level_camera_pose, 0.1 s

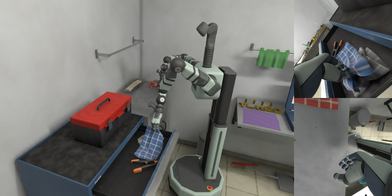R 104 735 1734, -72 59 -37, 64 76 -2, 24, tips 13 21 104, 18 57 105, 3 58 105, -11 58 102. L 65 782 1129, 3 100 6, 35 -7 93, 0, tips 13 -29 106, 19 -41 105, 5 -43 107, -10 -38 102. Base. Camera 1734, 1 44 90, 100 -2 0
R526684683428559463564576498024t500500500i500500500m500500500r500500500 L516696532503600506535493593000t500500500i500500500m500500500r500500500 B500500500

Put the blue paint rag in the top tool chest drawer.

R526684684428559463564576498025i500501500m500499500r500500499 L516694530505599511535488593000t503473489i497512495m499509495
